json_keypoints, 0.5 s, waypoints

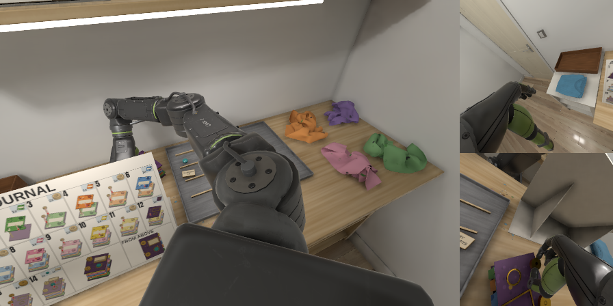R 475 -440 72, 2 -6 -100, -38 92 -7, 11, tips 17 29 107, 18 64 108, 6 45 63, -10 43 55, -22 42 51. L 498 221 524, 0 0 -100, -100 0 0, 96, tips 15 12 123, 21 -106 124, 4 -106 125, -13 -107 122, -28 -104 102. Base. Head -75 45. Camera 45 -80 623, 18 -69 -70, -97 -26 0
{"right": {"points": [472.6, -432.6, 191.5, 480.8, -454.7, 72.8, 469.0, -425.9, 70.7], "thumb": [17.2, 28.6, 106.6], "index": [17.6, 64.4, 108.3], "middle": [6.3, 45.1, 63.0], "ring": [-10.4, 43.3, 55.5], "little": [-21.8, 41.6, 50.6]}, "left": {"points": [498.0, 221.0, 643.8, 439.7, 221.0, 523.9, 555.7, 221.1, 523.7], "thumb": [15.0, 12.0, 123.1], "index": [21.1, -105.6, 124.2], "middle": [4.0, -106.2, 125.3], "ring": [-12.5, -106.9, 121.5], "little": [-28.1, -104.4, 102.2]}, "base": [0.0, 0.0, 0.000], "head": [-1.309, 0.779]}

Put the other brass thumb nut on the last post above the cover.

{"right": {"points": [472.5, -432.5, 189.7, 478.6, -449.5, 70.6, 471.0, -431.0, 69.3], "thumb": [17.1, 33.5, 104.4], "index": [18.7, 58.2, 105.4], "middle": [6.3, 44.4, 62.6], "ring": [-10.7, 43.7, 55.2], "little": [-21.4, 41.5, 50.6]}, "left": {"points": [498.1, 221.3, 643.7, 439.8, 221.2, 523.9, 555.8, 221.3, 523.6]}, "base": [-0.1, 0.1, -0.001]}
